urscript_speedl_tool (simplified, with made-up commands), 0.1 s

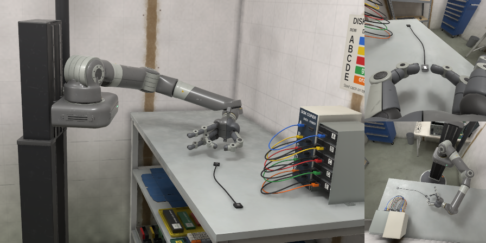R 174 554 1699, -24 38 -90, -97 -5 24, 24, tips 0 -25 158, 30 124 158, 0 22 161, -30 123 159. Base. Camera 613, 1 26 97, 100 -5 0

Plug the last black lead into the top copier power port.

speedl(in_tool([0.009, -0.004, -0.018, 0.00, 0.00, 0.00]), a=5)
rq_move(212)
set_thumb([0.000, 0.000, 0.000])
set_index([0.000, 0.008, -0.011])
set_middle([0.000, 0.000, 0.000])
set_ring([0.000, 0.005, -0.014])
set_base([0.000, 0.000, 0.00])
